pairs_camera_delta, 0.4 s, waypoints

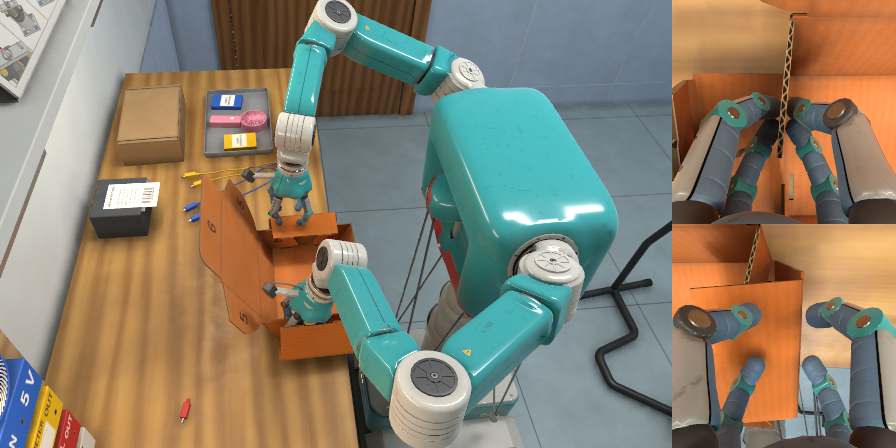R -102 -23 1165, -12 70 71, 61 -51 61, 46, tips 0 -30 123, 29 0 123, 0 30 123, -30 0 123. L -80 197 1036, -42 63 65, -73 -66 18, 9, tips 0 11 123, 11 0 124, 0 -12 124, -11 0 124. Base. Camera 958, 3 -66 -75

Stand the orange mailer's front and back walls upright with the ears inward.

R: position x=+4 y=+4 z=-3 rotation rx=+0.3 ry=-0.1 rz=+0.0 grip=+4 thumb thumb_x=+0 thumb_y=-3 thumb_z=+0 index index_x=+4 index_y=+0 index_z=+0 middle middle_x=+0 middle_y=+3 middle_z=+0 ring ring_x=-9 ring_y=+0 ring_z=+1 | L: position x=+0 y=-1 z=+1 grip=-9 thumb thumb_x=+0 thumb_y=-10 thumb_z=-5 index index_x=-14 index_y=+0 index_z=-7 middle middle_x=+0 middle_y=+15 middle_z=-8 ring ring_x=+14 ring_y=+0 ring_z=-7 | base forward=+0 left=+0 turn_left=+0.0
